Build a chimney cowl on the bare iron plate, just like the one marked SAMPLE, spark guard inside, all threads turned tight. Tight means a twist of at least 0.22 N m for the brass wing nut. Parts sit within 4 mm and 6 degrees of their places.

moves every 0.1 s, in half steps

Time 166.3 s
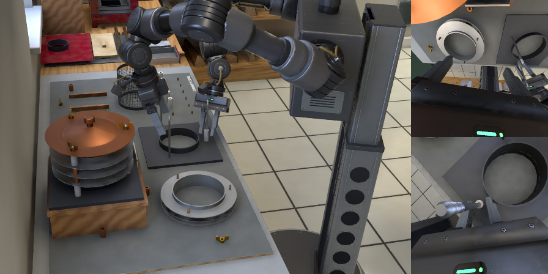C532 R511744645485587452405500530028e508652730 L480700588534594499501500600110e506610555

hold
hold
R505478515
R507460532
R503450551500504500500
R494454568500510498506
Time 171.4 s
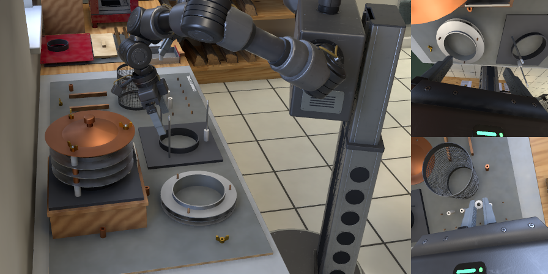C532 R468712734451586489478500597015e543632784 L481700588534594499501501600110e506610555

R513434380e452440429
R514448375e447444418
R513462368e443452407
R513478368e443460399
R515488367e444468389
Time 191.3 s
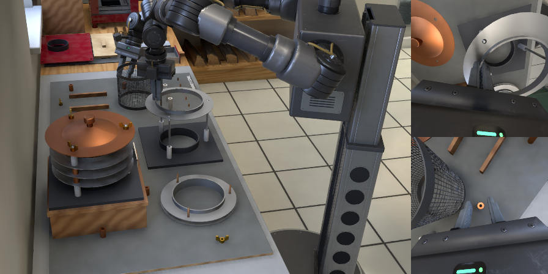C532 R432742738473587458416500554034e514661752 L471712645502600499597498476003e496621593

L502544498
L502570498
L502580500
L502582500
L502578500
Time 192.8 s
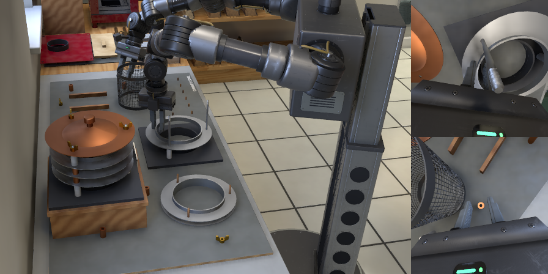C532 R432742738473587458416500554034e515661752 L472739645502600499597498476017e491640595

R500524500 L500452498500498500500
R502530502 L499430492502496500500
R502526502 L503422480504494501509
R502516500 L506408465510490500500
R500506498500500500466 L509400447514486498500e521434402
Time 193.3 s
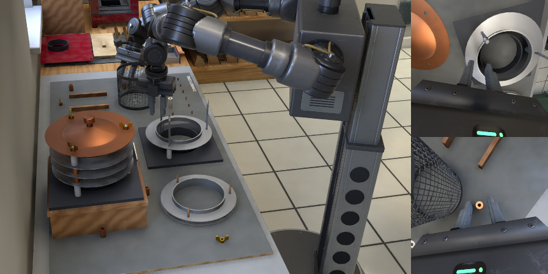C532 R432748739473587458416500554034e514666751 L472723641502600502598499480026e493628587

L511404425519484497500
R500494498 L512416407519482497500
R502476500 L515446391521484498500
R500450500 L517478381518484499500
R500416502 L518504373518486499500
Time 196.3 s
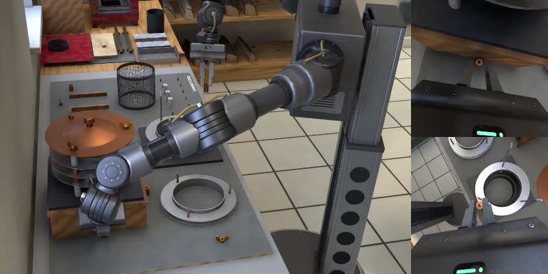C532 R510703649498587450400500505014e518622743 L444742525487581557597500522026e510663524

R510520492500498500500
hold
hold
hold
R500500502
hold
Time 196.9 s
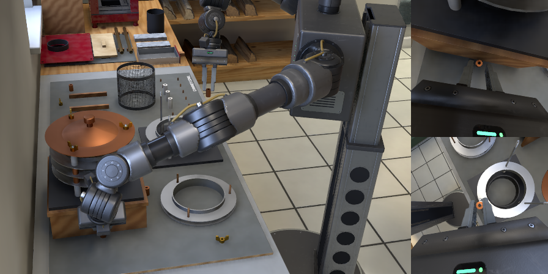C532 R512705648498587450400500504014e517623741 L444742526487581557597500522026e510663524

R500502502 L497500504
R500502502
L498500502
hold
hold
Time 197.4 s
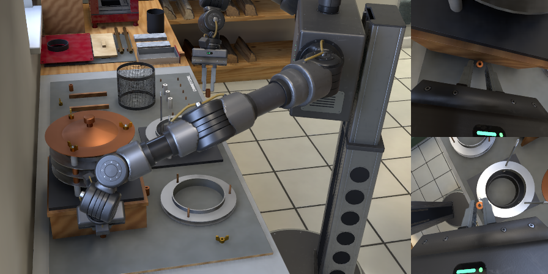C532 R511706648498587450400500504014e517624741 L444742526487581557597500522026e510664525

hold
R499500492
R501502484
R501502480
R501502482
R500502488
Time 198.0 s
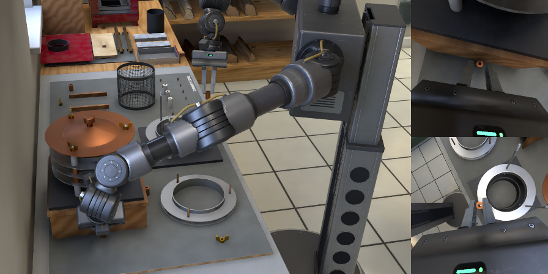C532 R511706645498587450400500504014e516624738 L444742526487581557597500522026e510664525

R501502496e499496492
R500506500e501498496
R500512502
R500510500
R500504500
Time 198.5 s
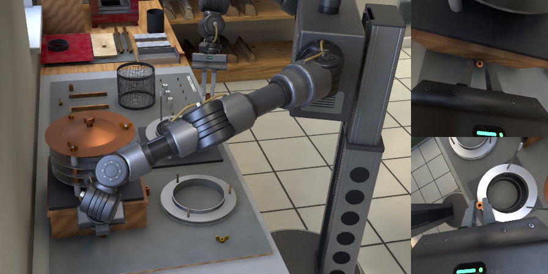C532 R511708644498587450400500504014e515625737 L444742526487581557597500522026e510664525

hold
hold
hold
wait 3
R502522500
R502546500
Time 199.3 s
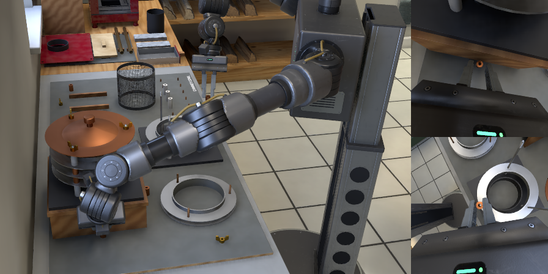C532 R512711644498587450400500504014e515626737 L444742526487581557597500522026e510664525

R502568500
R500582500
R500586500
R502580500e484564489
R502564500e489548492
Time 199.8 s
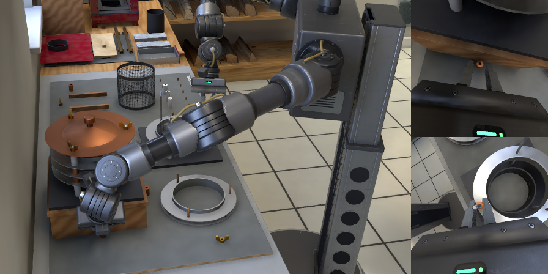C532 R512730644498587450400500504014e510641735 L444742526487581557597500522026e510664525

R500544500
R500522500
R500508500500500500514
hold
hold
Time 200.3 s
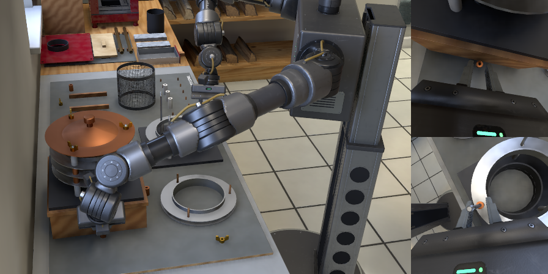C532 R512735644498587450400500504028e509646734 L444742526487581557597500522026e510664525

hold
hold
R502498500
hold
hold
hold
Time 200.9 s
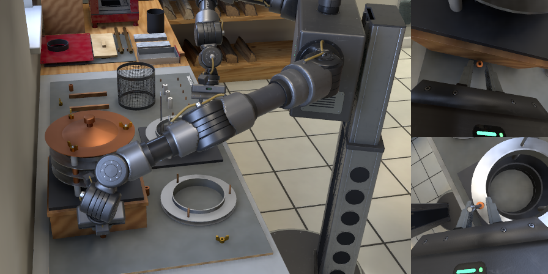C532 R512735644498587450400500504028e509646734 L444742526487581557597500522026e510664525

R500484512 L501514506
R502466525 L502530513
R502448535 L502540513
R502438535 L501538506
R501424527 L500524500
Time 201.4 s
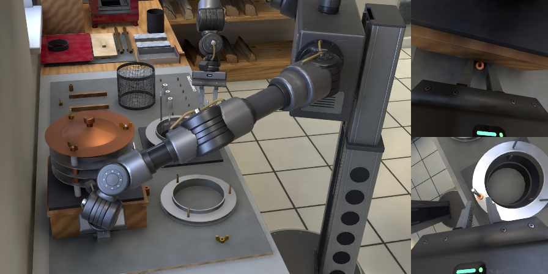C532 R512724651498587450400500504028e512639741 L444749528487581557598500522026e509668526

R501412516e528424525 L500510500500500500474
R501402508e532416514
R502402502 L500496498
R502420500 L501474492
R500442500 L504450487
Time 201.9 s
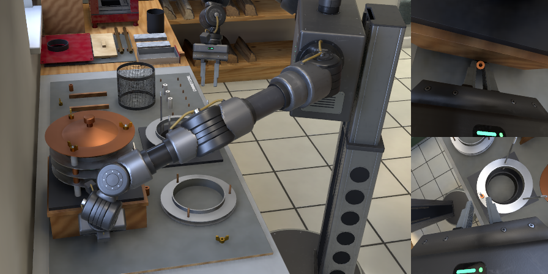C532 R512702652498587450400500504028e519621745 L444747527487581557598500522014e509668526

R498468500 L518428481
R500488500 L534420482
L565428491
L597440505
L619448517
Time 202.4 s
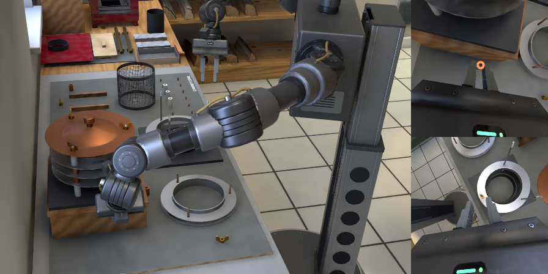C532 R512699652498587450400500504028e521618745 L458730525487581557597500523014e524652510

L629450527
L622452546
L608452568
L581454595
L555458615
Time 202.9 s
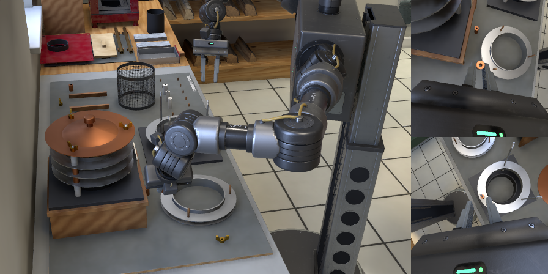C532 R512699652498587450400500504028e521618745 L484719541487581557597500522014e555653494

L526464628
L507468635
L498470638
L496470639
L496470637e427460536
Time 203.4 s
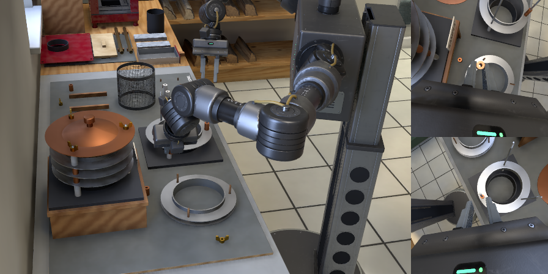C532 R512699652498587450400500504028e521618745 L486711574487581557598500522014e547649497

L498472640e416456548
L496472639e411456557
L497472635e409460567
L497478623e417464567
L498488605e428472564
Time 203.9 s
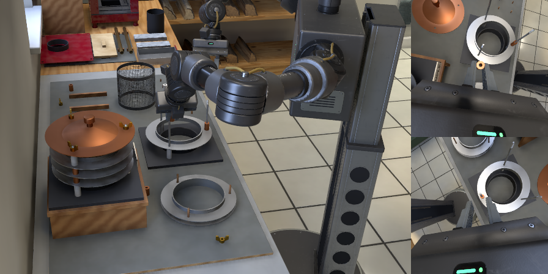C532 R512699652498587450400500504028e521618745 L485705606487581557598500522014e526639511

L499506575e447488550
L500520545
L500518520
hold
L500500500
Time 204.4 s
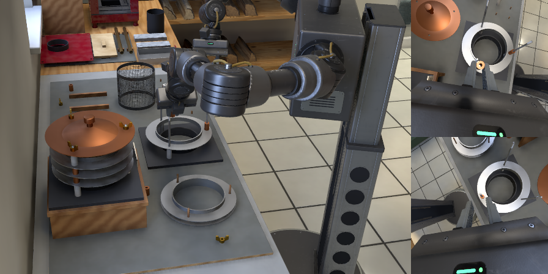C532 R512699652498587450400500504028e521618745 L485707614487581557598500522014e518638519

L500500500
hold
L497502504
L494502511
L489504518
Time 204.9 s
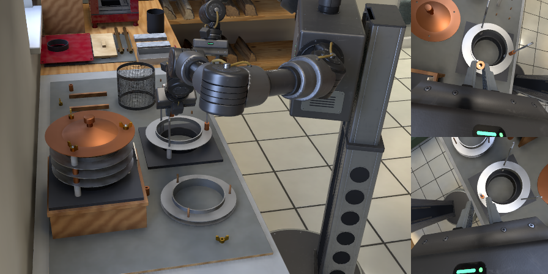C532 R512699652498587450400500504028e521618745 L484708616487581557598500522014e517638519

L488504520
L491504517
hold
L500504502
L500510498
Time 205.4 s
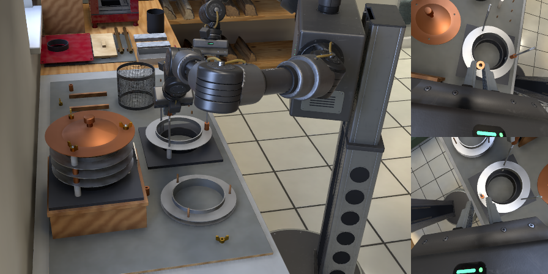C532 R512699652498587450400500504028e521618745 L482709618487581557598500522014e514638522

L500512498
hold
hold
hold
L502522500
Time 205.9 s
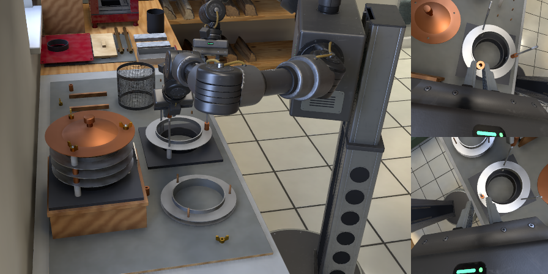C532 R512699652498587450400500504028e521618745 L482711618487581557598500522014e514639522

L500546500
L500570500
L500580500e487544506
L500586500e486546508
L500580500e489546506
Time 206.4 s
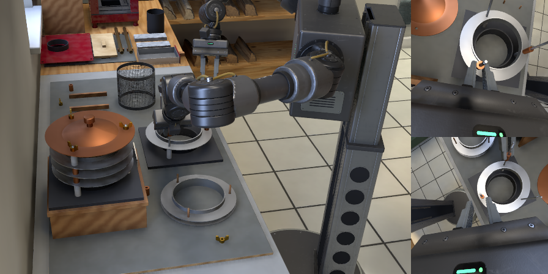C532 R512699652498587450400500504028e521618745 L482729618488581557598499522014e511648524

L500564500e491540506
L502544500
L502524500
L500510500500500500514
hold
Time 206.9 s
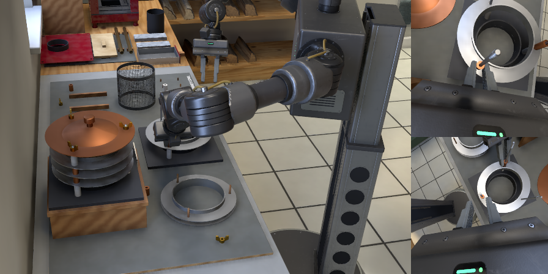C532 R512699652498587450400500504028e520618745 L482737618487581557598500522019e510655525

hold
hold
hold
L502498500
hold
hold
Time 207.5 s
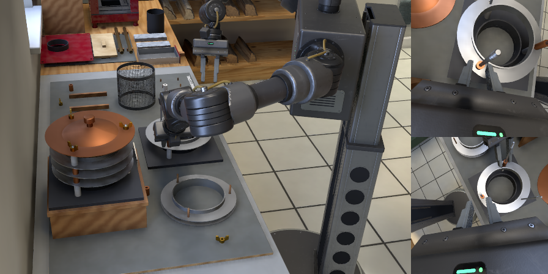C532 R512699652498587450400500504028e521618745 L482737618487581557598500522028e509655525

hold
L502488490
L503476480
L507462473
L509458469
L507460471
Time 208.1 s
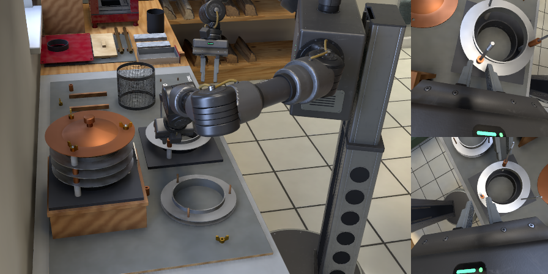C532 R512699652498587450400500504028e521618745 L483731614487581557597500522028e514651520

L506470479500500500500
L502484488
L501494496
hold
hold
B500500502
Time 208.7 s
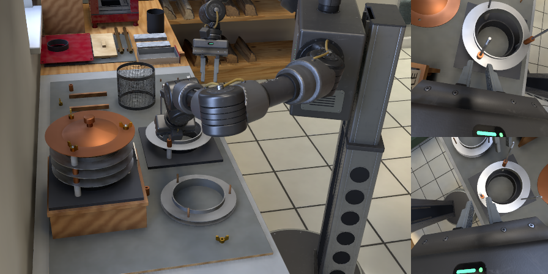C532 R512699652498587450400500504028e521618745 L484727611487581557598500522028e517649517

B500500510
B500500522
L501500496 B500500534
R501500496 B500500544
B500500554
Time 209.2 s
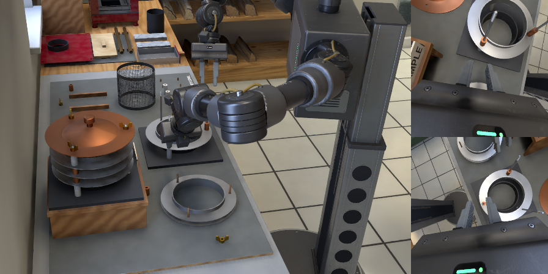C532 R512699643503587450400500494028e511618736 L488727598482581556595500532028e530649508

B500500561
B500500568
R500498498 L502500498 B500500571
B500500574
B500500577
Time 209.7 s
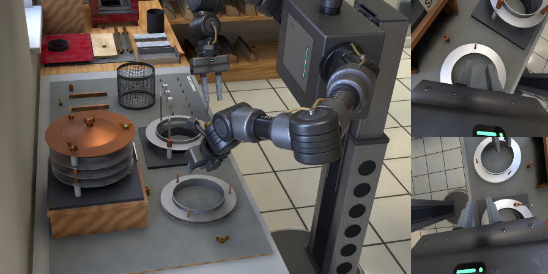C532 R516699617516587453405500469028e492618708 L505727569468581549584500555028e568649492

R502500500 B500500578
B500500575
B500500571
B500500564
B500500558
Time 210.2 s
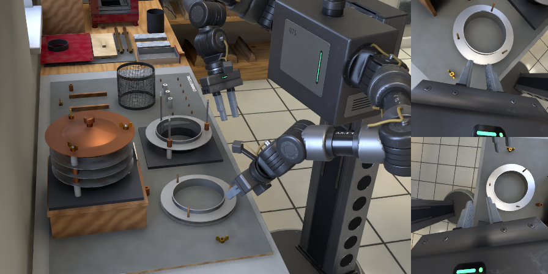C532 R528699592528587459417500444028e479618673 L530727542456581539565500576028e612649487

B500500549
B500500539
R498500502 L498498502 B500500528
B500500517
R497500504 L495500503
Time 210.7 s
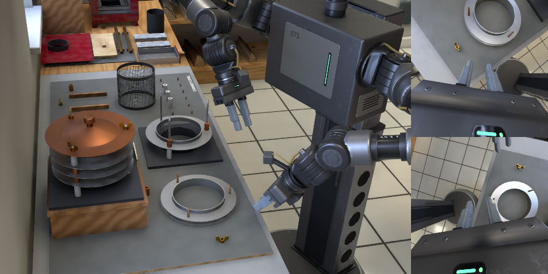C532 R536699582533587463426500433028e477618655 L545727533451581532554500584028e634649489

R497500504
L498500502
hold
hold
R498500502500500500497
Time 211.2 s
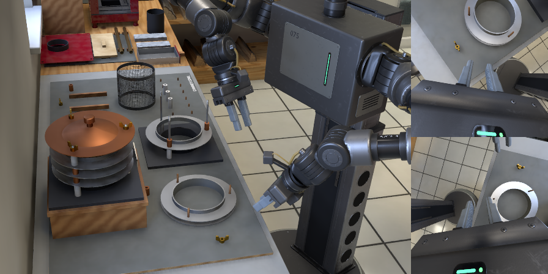C532 R536699582534587463426500433028e477618655 L545727533451581532554500584028e633649489

R480502509498504500500
R456506521496508497500
R427512534495514495500
R403514544495518495500
R390516550493522495500e463536615
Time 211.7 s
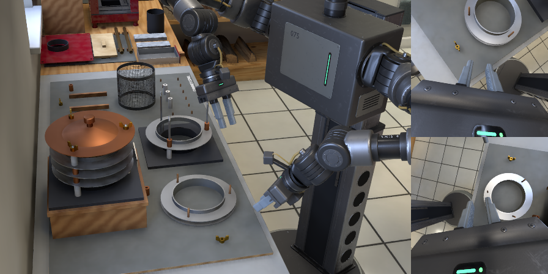C532 R522701588532585458420500440025e470623669 L545727533451581532554500584028e633649489

R387516551493524495500e474536615
R385518551492524497500e480540616
R385518551492522497500e489540612
R383518551492522497500e495540607
R383518551492524497500e501538600
